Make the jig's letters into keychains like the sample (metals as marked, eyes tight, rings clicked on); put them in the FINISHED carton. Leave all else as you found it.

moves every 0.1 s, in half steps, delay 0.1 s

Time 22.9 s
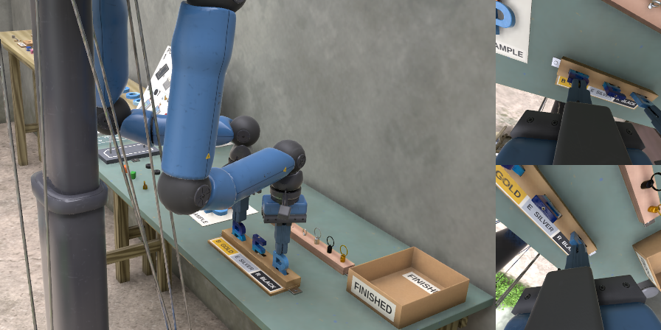C523 R529703592500600500598500481002e478637531 L504703630499600500545500410002e425639633

R500502498500606500500 L502502500500608498500
R500502498498606502500 L502502500500608498500
R500502498498606502500 L502502500500608498500
R500502498500608502500 L502502500500608498500
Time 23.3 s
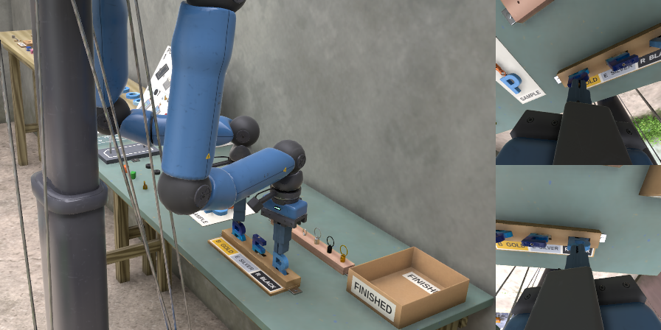C523 R529703592500600500562500422002e478637531 L504703630499600500475500403002e425639633

R500502498500608500500 L502502498498608498500
R500502498500606500500 L502502498498608500500
R500502498500606500500 L502502498500606500500
R500502500500608500500 L502502498498608498500
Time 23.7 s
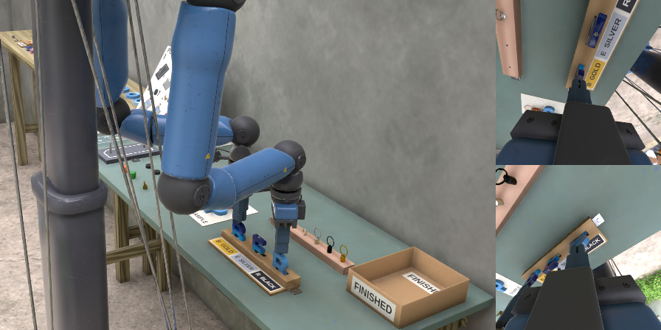C523 R529703592500600501475501403002e478637531 L504703630499600501408500461002e425639633

R500502500500608500500 L502502498498608500500
R500502500500606500500 L502502498498608500500
R500502500500606500500 L500502498498608500500
R500500498500606500500 L500500498498608500500
